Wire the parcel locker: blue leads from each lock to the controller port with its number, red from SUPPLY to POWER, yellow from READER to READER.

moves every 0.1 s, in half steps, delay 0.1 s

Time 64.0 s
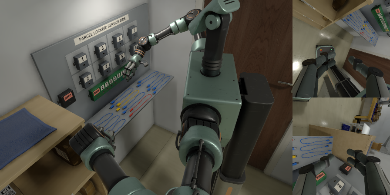C538 R458663510453560436484422439031t500473645i512521647m488521647e559597546 L455648369503585553519448583030t500527646i512479647m488479647e505593279

Rt500515496i500491497m500491497 Lt500485495i500509497m500509497
R504496499t500497502i500507502m500507502 Lt500503502i500493502m500493502
hold
L505498497
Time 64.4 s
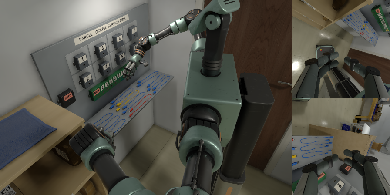C538 R458663510453560436484423439016t500483644i512516645m488516645e559597546 L455648369503585553519448583016t500517643i512484645m488484645e505593279

hold
hold
hold
R503498499500502500500
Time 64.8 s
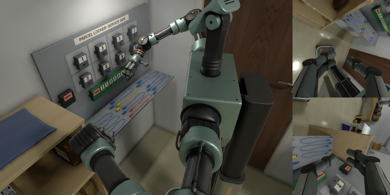C538 R458663510453560436484423439026t500478645i512521647m488521647e559597546 L455648369503585553519448583026t500522645i512479647m488479647e505594278

hold
hold
R503500497499500504500
R499500496498502508500
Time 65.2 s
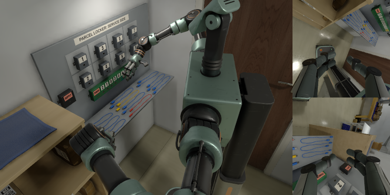C538 R458663510452560436484422439026t500478645i512521647m488521647e560597546 L455648369503585553519448583026t500522645i512479647m488479647e505594278

R496502494496502511500
R492502491493504515500
R490504491492506518500
R489504490491508520500
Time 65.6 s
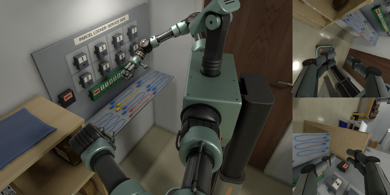C538 R456664509446553435489419442026t500478645i512521647m488521647e561601547 L455648369503585553519448583026t500522645i512479647m488479647e505594278

R488504492493508523500
R486504491491512527500
R486504491491514529500
R485502493491516529500e529578495
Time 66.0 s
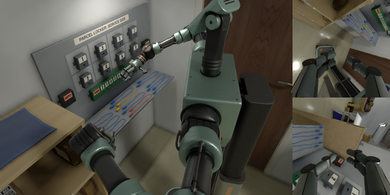C538 R452665507433539437500415448026t500478645i512521647m488521647e565612548 L455648369503585553519448583026t500522645i512479647m488479647e505594278

R485504495491520529500e526578490
R484506497491524527500
R486508498492526525500
R487508500494528523500
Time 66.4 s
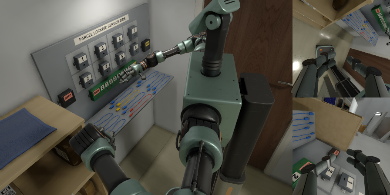C538 R448666507419521446509413452026t500478645i512521647m488521647e571629546 L455648369503585553519448583026t500522645i512479647m488479647e505594278

R489512501493530521500
R491514503494532517500
R494516504495532515500
R497518503496532511500
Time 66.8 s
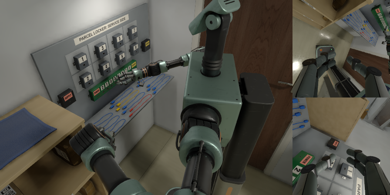C538 R445668508407507464511412453026t500478645i512521647m488521647e577647539 L455648369503585553519448583026t500522645i512479647m488479647e505594278

R499522502496532507500
R502524501495532503500
R505526497496528499500
R506530496496526494500
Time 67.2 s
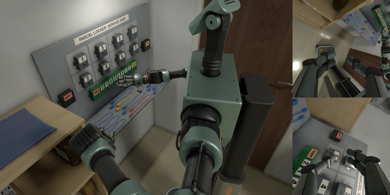C538 R444673509401502486504411454026t500478645i512521647m488521647e581664527 L455648369503585553519448583026t500522645i512479647m488479647e505594278

R507530492496524492500
R508528490496522492500
R509526486497520491500
R509526486495516490500
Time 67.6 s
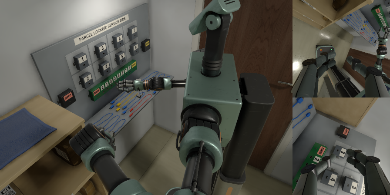C538 R445680507400507503492410457026t500478645i512521647m488521647e583677512 L455648369503585553519448583026t500522645i512479647m488479647e505594278

R509524484495512490500
R509522484495510490500
R509518484495508490500
R507514484497506491500
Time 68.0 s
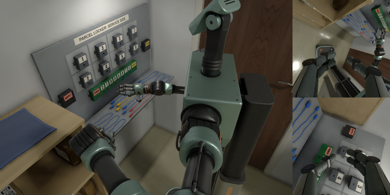C538 R447685504402515511482409461026t500478645i512521647m488521647e583685499 L455648369503585553519448583026t500522645i512479647m488479647e505594278

R507512485496504492500
R506508487497502495500
R505506491497502495500
R504502495
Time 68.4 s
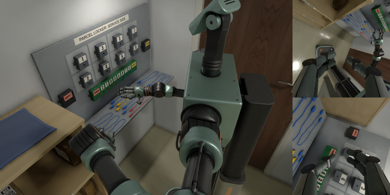C538 R447688501403520513476410464026t500478645i512521647m488521647e583688491 L455648369503585553519448583026t500522645i512479647m488479647e505594278

R503500497
hold
hold
hold
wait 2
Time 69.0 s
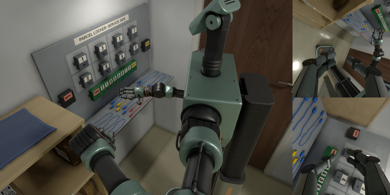C538 R448688501403521514475410465026t500478645i512521647m488521647e583689488 L455648369503585553519448583026t500522645i512479647m488479647e505594278

R504496501
hold
R504498501
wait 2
R504498501
L503498503503498499500
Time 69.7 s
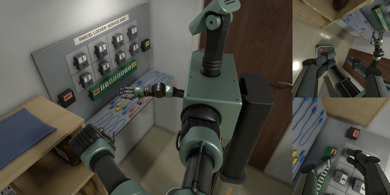C538 R448688501403521514475410465026t500478645i512521647m488521647e583688489 L455648369503585553519448583026t500522645i512479647m488479647e505594278

L503500509507498498500
L504502520512498495500
L505502529519496494500
L506502540526494492500
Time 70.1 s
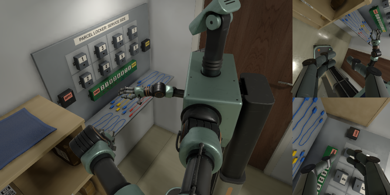C538 R448688501403521514475410465026t500478645i512521647m488521647e583688489 L455648371504582557517444581026t500522645i512479647m488479647e505597278

L505500550533492490500e490558492
L501498555538488485500e492542498
L498494556544484483500e490556497
L495490559549480478500e499578497
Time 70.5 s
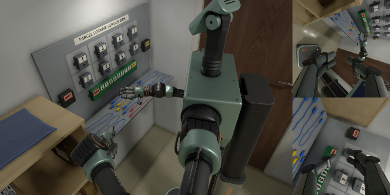C538 R448688501403521514475410465026t500478645i512521647m488521647e583688489 L455649381506568573507426567026t500522645i512479647m488479647e502607277

L490488556552476475500e504590501
L482486549553472473500e511594504
L474486540556466470500e518598508
L465488529555460465500
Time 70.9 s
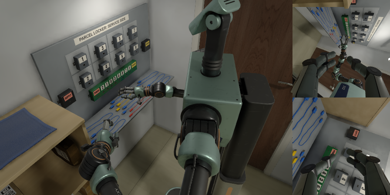C538 R448688501403521514475410465026t500478645i512521647m488521647e583688489 L453646392502536593484408536026t500522645i512479647m488479647e503625276

L458494514553456460500
L454506500552454458500
L450518486548452457500
L448532473545448454500
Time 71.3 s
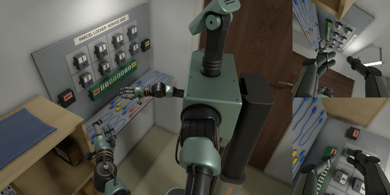C538 R448688501403521514475410465026t500478645i512521647m488521647e583688489 L444644396478502597454412491026t500522645i512479647m488479647e510644279

L452548461541448450500
L458564455538450449500
L466578449534450448500
L479584447529452450500
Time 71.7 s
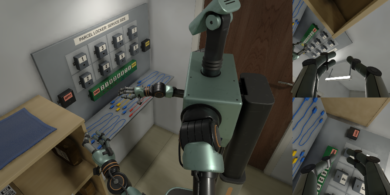C538 R448688501403521514475410465026t500478645i512521647m488521647e583688489 L432654388442489581439441448026t500522645i512479647m488479647e524662286

L492590447524456451500
L502592450522460452500
L510588455519464456500
L517582459516468459500
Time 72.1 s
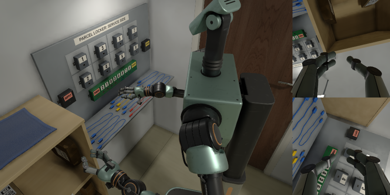C538 R448688501403521514475410465026t500478645i512521647m488521647e583688489 L428672377418501557445474421026t500522645i512479647m488479647e540671295

L522574465512472464500
L524564472510476470500
L521548480507482477500
L518536485506488483500
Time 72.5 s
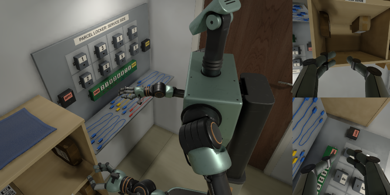C538 R448688501403521514475410465026t500478645i512521647m488521647e583688489 L432689369410518540458495409026t500522645i512479647m488479647e551674302

L511520493503494490500
hold
L501500498
hold
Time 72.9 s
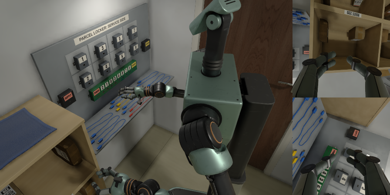C538 R448688501403521514475410465026t500478645i512521647m488521647e583688489 L434694367410525535464501407026t500522645i512479647m488479647e554675304

hold
hold
hold
L501496503
hold
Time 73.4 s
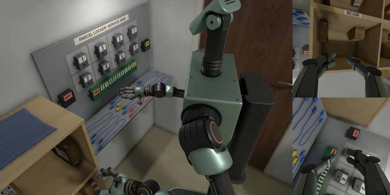C538 R448688501403521514475410465026t500478645i512521647m488521647e583688489 L434694367410525536463501407026t500522645i512479647m488479647e554674304

hold
L500498500
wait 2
Lt500502501i500498501m500498501
Lt500514504i500486503m500486503
Lt500531505i500468504m500468504
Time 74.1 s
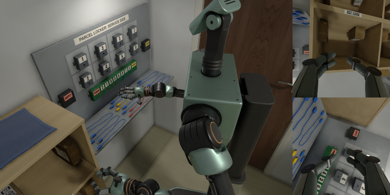C538 R448688501403521514475410465026t500478645i512521647m488521647e583688489 L434694367410525536463501407027t500523645i512478647m488478647e554675304

Lt500545501i500457501m500457501
Lt500540497i500460497m500460497
Lt500526495i500474495m500474495
hold
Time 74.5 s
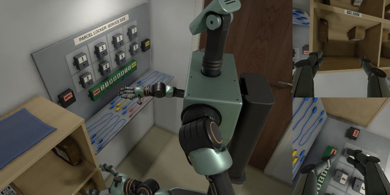C538 R448688501403521514475410465026t500478645i512521647m488521647e583688489 L434694367410525536463501407107t500563649i512439650m488439650e554675304

hold
Lt500502499
L503504499503496499500t500493499i500507500m500507500
L506512494506492494500t500489499i500512500m500512500
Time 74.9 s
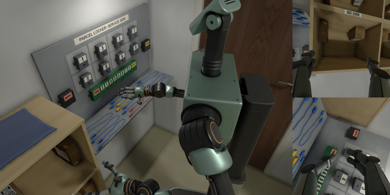C538 R448688501403521514475410465026t500478645i512521647m488521647e583688489 L434694367410525536463501407126t500574646i512427647m488427647e554675304

L511520491510486489500t500489500i500512500m500512500
L514528488515480486500t500490500i500511500m500511500
L515532486518476485500t500492500i500511500m500511500
L516534484516474482500i500511500m500511500
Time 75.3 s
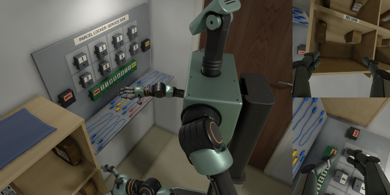C538 R448688501403521514475410465026t500478645i512521647m488521647e583688489 L436698365409529529472509404106t500563646i512440647m488440647e559677310

L516532484517476480500t500495500i500511500m500511500
L515530486517476480500t500494499i500511497m500511497
L515530486519476481500t500493500i500511493m500511493
L512526489517476480500t500492500i500512488m500512488
